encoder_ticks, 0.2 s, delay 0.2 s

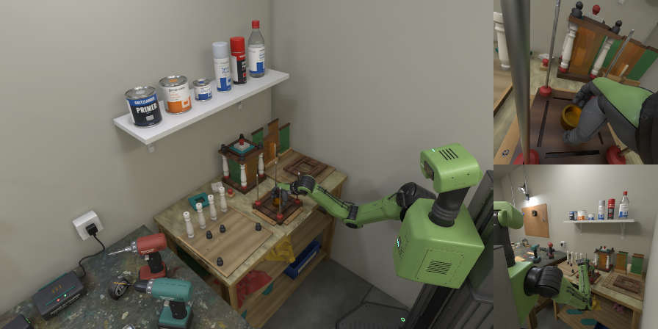R joints 27 24 107 -95 53, 595 -342 42, 29 8 -95, 62 -78 12, 62, tips 15 8 124, 24 84 126, 7 84 125, -10 40 66. Torso joints 515. Base. Camera 425 756 1067, 23 -78 -58, -97 -24 -5
2359,2325,3269,971,2650,62,15,8,124,24,84,126,7,84,125,-10,40,66,515,0,0,2048

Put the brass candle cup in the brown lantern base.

2372,2327,3277,950,2647,60,14,9,124,24,84,126,7,84,125,-10,39,65,515,0,0,2048
